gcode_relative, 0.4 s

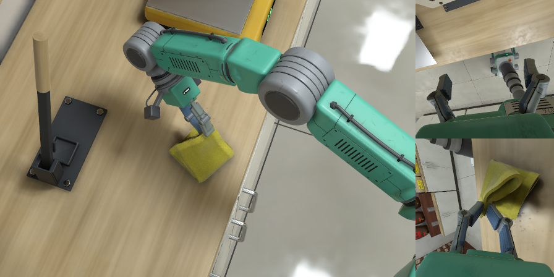R 524 -370 70, -67 26 -70, 65 -25 -72, 7. L 496 188 349, 0 0 -100, 0 -100 0, 116. Base. Camera 321 190 1377, 13 -38 -92, -93 -37 2

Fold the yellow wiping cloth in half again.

T1 G91 G1 X12.2 Y-10.9 Z-22.8 A1.2 B3.0 C-1.6 S5.6
